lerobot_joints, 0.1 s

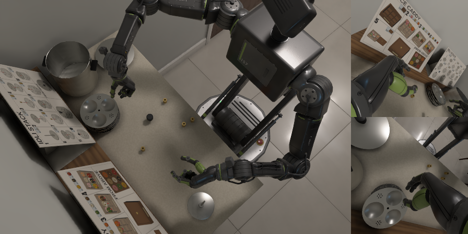R joints 96 51 -99 83 -80 84 37, 545 -318 138, 58 1 -81, -80 14 -58, 25, tips 15 27 124, 24 67 125, 6 67 125, -10 40 66, -22 39 60. L joints 27 30 -19 111 49 -47 79, 559 93 217, 25 -93 -26, -96 -28 8, 31, tips 15 -15 124, 15 -78 125, 6 -44 74, -10 -40 66, -22 -39 59. Torso joints 418. Base. Camera 761 267 1349, -26 -27 -93, -76 65 2
{"right_j1.pos": 96.4, "right_j2.pos": 51.1, "right_j3.pos": -99.2, "right_j4.pos": 82.7, "right_j5.pos": -80.5, "right_j6.pos": 84.3, "right_j7.pos": 37.0, "right_grip.pos": 26, "right_thumb_x.pos": 15.2, "right_thumb_y.pos": 27.1, "right_thumb_z.pos": 124.4, "right_index_x.pos": 23.6, "right_index_y.pos": 66.6, "right_index_z.pos": 124.9, "right_middle_x.pos": 5.9, "right_middle_y.pos": 67.0, "right_middle_z.pos": 124.9, "right_ring_x.pos": -9.9, "right_ring_y.pos": 40.3, "right_ring_z.pos": 66.4, "right_little_x.pos": -21.6, "right_little_y.pos": 39.1, "right_little_z.pos": 60.1, "left_j1.pos": 26.9, "left_j2.pos": 30.1, "left_j3.pos": -19.1, "left_j4.pos": 110.9, "left_j5.pos": 49.3, "left_j6.pos": -47.2, "left_j7.pos": 78.6, "left_grip.pos": 32, "left_thumb_x.pos": 15.0, "left_thumb_y.pos": -15.3, "left_thumb_z.pos": 124.3, "left_index_x.pos": 15.0, "left_index_y.pos": -78.0, "left_index_z.pos": 125.2, "left_middle_x.pos": 5.9, "left_middle_y.pos": -43.6, "left_middle_z.pos": 74.1, "left_ring_x.pos": -9.8, "left_ring_y.pos": -40.2, "left_ring_z.pos": 66.4, "left_little_x.pos": -21.5, "left_little_y.pos": -39.2, "left_little_z.pos": 59.4, "t1.pos": 418.0, "forward.pos": 0.0, "left.pos": 0.0, "turn_left.pos": 0.0}

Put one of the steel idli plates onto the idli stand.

{"right_j1.pos": 97.4, "right_j2.pos": 49.9, "right_j3.pos": -100.8, "right_j4.pos": 81.6, "right_j5.pos": -82.9, "right_j6.pos": 87.6, "right_j7.pos": 36.3, "right_grip.pos": 26, "right_thumb_x.pos": 14.5, "right_thumb_y.pos": 26.4, "right_thumb_z.pos": 123.8, "right_index_x.pos": 23.6, "right_index_y.pos": 66.8, "right_index_z.pos": 125.0, "right_middle_x.pos": 5.9, "right_middle_y.pos": 67.2, "right_middle_z.pos": 125.0, "right_ring_x.pos": -10.1, "right_ring_y.pos": 40.3, "right_ring_z.pos": 66.8, "right_little_x.pos": -20.8, "right_little_y.pos": 38.7, "right_little_z.pos": 59.4, "left_j1.pos": 26.9, "left_j2.pos": 30.1, "left_j3.pos": -19.1, "left_j4.pos": 110.9, "left_j5.pos": 49.3, "left_j6.pos": -47.2, "left_j7.pos": 78.6, "left_grip.pos": 32, "left_thumb_x.pos": 15.1, "left_thumb_y.pos": -15.0, "left_thumb_z.pos": 124.4, "left_index_x.pos": 14.9, "left_index_y.pos": -78.2, "left_index_z.pos": 125.2, "left_middle_x.pos": 5.9, "left_middle_y.pos": -43.7, "left_middle_z.pos": 74.2, "left_ring_x.pos": -9.9, "left_ring_y.pos": -39.6, "left_ring_z.pos": 65.9, "left_little_x.pos": -21.3, "left_little_y.pos": -39.2, "left_little_z.pos": 59.2, "t1.pos": 418.0, "forward.pos": 0.0, "left.pos": -0.1, "turn_left.pos": 0.0}
